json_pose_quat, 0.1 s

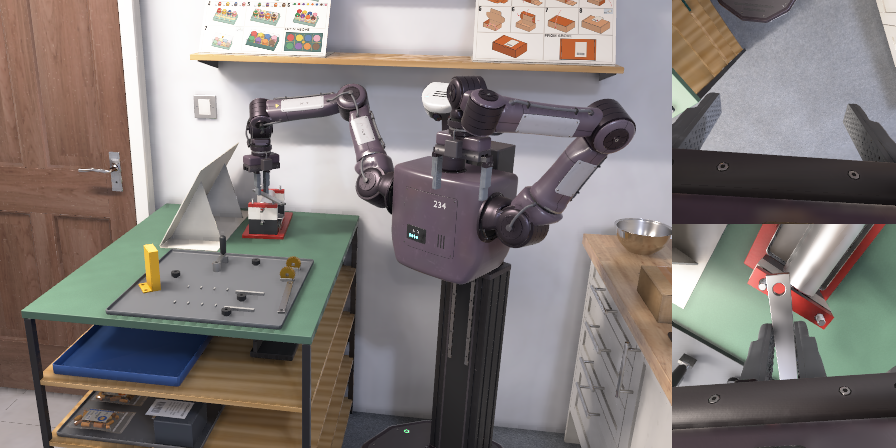R 113 -686 169, 1 1 -100, -98 20 0, 17. L 259 164 384, 0 0 -100, 0 100 0, 110. Base. Camera 1447 940 779, -68 -66 -33, -70 72 2
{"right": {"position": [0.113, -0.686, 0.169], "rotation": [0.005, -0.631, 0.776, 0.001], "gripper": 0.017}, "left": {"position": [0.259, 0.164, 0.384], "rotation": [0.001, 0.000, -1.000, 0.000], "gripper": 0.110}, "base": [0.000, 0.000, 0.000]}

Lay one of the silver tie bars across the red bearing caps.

{"right": {"position": [0.072, -0.713, 0.174], "rotation": [0.000, -0.515, 0.857, 0.002], "gripper": 0.000}}
